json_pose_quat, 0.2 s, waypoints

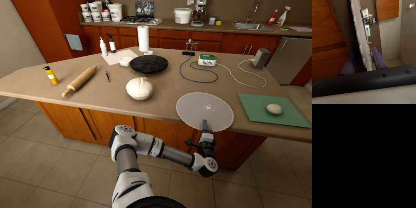R 712 -252 917, 98 -19 0, 0 0 100, 40. Base. Head 0 42. Camera 254 0 1479, 74 0 -67, 0 -100 0
{"arm": {"position": [0.712, -0.252, 0.917], "rotation": [0.545, 0.544, 0.453, 0.449], "gripper": 0.040}, "base": [0.000, 0.000, 0.000], "head": [0.000, 0.732]}

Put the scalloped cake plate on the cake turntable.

{"arm": {"position": [0.717, -0.253, 0.917]}}
